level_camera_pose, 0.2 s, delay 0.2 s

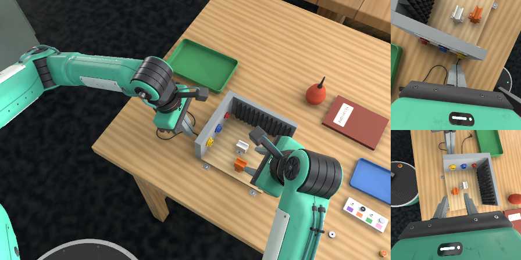R 114 742 302, -31 83 45, 52 -25 82, 40. L -37 827 424, 33 94 -11, -34 1 -94, 1. Camera 883, -2 89 46, 100 2 0
R528685326469583545552475582040 L491707356533594489466501406001

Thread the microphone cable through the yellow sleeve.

L493706354526596487454500411022
